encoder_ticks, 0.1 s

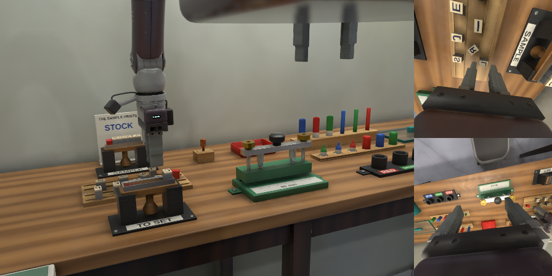R joints -12 18 23 128 0 12 12, 323 -135 282, 0 0 -100, 0 100 0, 94. L joints -4 81 11 59 0 28 -87, 538 160 55, 1 0 -100, 100 -2 1, 30. Torso joints 892. Base. Camera -267 331 309, 91 -34 -25, -36 -93 -3
1915,2250,2309,3500,2048,2180,2182,94,2008,2968,2176,2719,2048,2371,1053,30,892,0,0,2048

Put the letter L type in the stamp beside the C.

1915,2250,2309,3500,2048,2181,2182,94,2006,3001,2170,2690,2036,2373,1062,30,892,0,0,2048
